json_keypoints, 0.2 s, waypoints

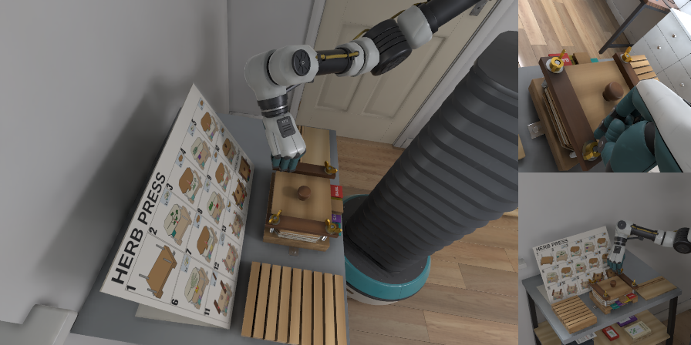R 491 -342 116, 0 0 -100, 26 97 0, 0, tips 21 44 80, 17 48 124, 7 44 74, -10 41 66, -22 39 60. Base. Camera 841 -141 608, -46 -37 -80, -70 71 8
{"arm": {"points": [491.3, -342.4, 236.4, 488.3, -352.0, 116.4, 493.5, -332.7, 116.4], "thumb": [20.9, 43.8, 80.3], "index": [17.2, 47.7, 124.4], "middle": [6.5, 43.6, 74.4], "ring": [-10.0, 40.5, 66.2], "little": [-22.5, 38.6, 60.1]}, "base": [0.0, 0.0, 0.000]}

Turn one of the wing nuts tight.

{"arm": {"points": [496.3, -344.2, 237.2, 492.1, -353.7, 117.2, 500.2, -335.4, 117.2], "thumb": [21.3, 44.2, 80.2], "index": [16.9, 47.6, 124.0], "middle": [6.5, 43.0, 75.0], "ring": [-10.0, 40.1, 66.8], "little": [-22.5, 38.6, 60.2]}, "base": [0.1, 0.0, 0.000]}
